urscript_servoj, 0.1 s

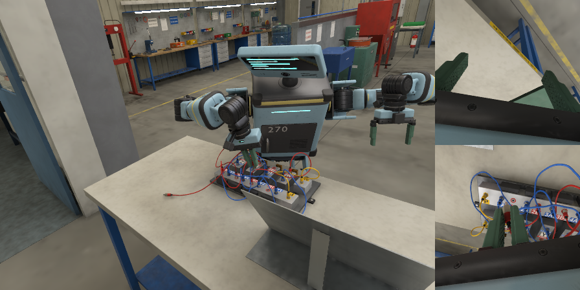R joints 134 39 -92 87 -63 92 64, 526 -176 223, -8 26 -96, -24 -94 -24, 11. L joints 138 77 -85 132 -77 100 -124, 372 336 207, 19 1 -98, 0 100 1, 110. Torso joints 419. Base. Camera 1287 -168 686, -88 -14 -45, -11 99 -10
servoj([2.3368, 0.6824, -1.5986, 1.5221, -1.0955, 1.6034, 1.1214]) # right
rq_move(231) # right
servoj([2.4124, 1.3409, -1.4858, 2.3033, -1.3473, 1.7527, -2.1588]) # left
rq_move(0) # left
set_torso([0.419])
set_base([0.000, 0.000, 0.0000])

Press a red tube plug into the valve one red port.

servoj([2.3256, 0.6457, -1.6048, 1.5528, -1.0023, 1.6275, 1.3017]) # right
rq_move(254) # right
set_base([0.000, 0.000, 0.0002])
